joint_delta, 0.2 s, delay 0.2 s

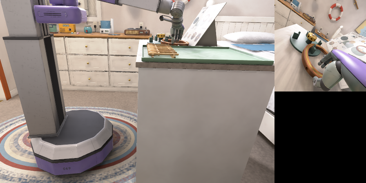R joints 20 78 197 48 -80 -92, 718 -82 899, 3 18 -98, 44 88 17, 38, tips 15 21 122, 21 74 123, 4 74 123, -13 75 120, -27 76 107. Torso joints 712. Base. Camera 332 -1190 1020, 13 91 -39, 99 -13 2

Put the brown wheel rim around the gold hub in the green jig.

R500488502502509491501t500501500i500500500m500500500r500500500l500500500 B500500500
